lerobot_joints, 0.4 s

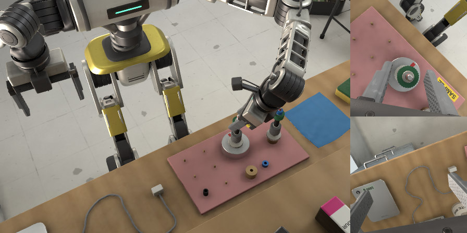R joints 129 56 -96 106 -61 108 -126, 368 -247 338, 0 0 -100, 0 100 0, 110. L joints 86 42 -85 80 -64 98 -99, 447 179 151, -37 -32 -87, -65 76 0, 47. Torso joints 381. Base. Camera 992 -152 970, -59 17 -79, 35 94 -6
{"right_j1.pos": 128.7, "right_j2.pos": 55.5, "right_j3.pos": -96.4, "right_j4.pos": 106.3, "right_j5.pos": -61.1, "right_j6.pos": 107.9, "right_j7.pos": -125.7, "right_grip.pos": 100, "left_j1.pos": 86.4, "left_j2.pos": 42.0, "left_j3.pos": -84.6, "left_j4.pos": 80.1, "left_j5.pos": -64.2, "left_j6.pos": 97.6, "left_j7.pos": -98.7, "left_grip.pos": 43, "t1.pos": 380.9, "forward.pos": 0.0, "left.pos": 0.0, "turn_left.pos": 0.0}

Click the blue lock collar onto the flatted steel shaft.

{"right_j1.pos": 128.7, "right_j2.pos": 55.4, "right_j3.pos": -96.4, "right_j4.pos": 106.2, "right_j5.pos": -61.1, "right_j6.pos": 107.9, "right_j7.pos": -125.7, "right_grip.pos": 100, "left_j1.pos": 87.8, "left_j2.pos": 41.8, "left_j3.pos": -83.5, "left_j4.pos": 72.6, "left_j5.pos": -63.9, "left_j6.pos": 98.1, "left_j7.pos": -95.7, "left_grip.pos": 43, "t1.pos": 380.8, "forward.pos": -0.1, "left.pos": 0.0, "turn_left.pos": 0.0}
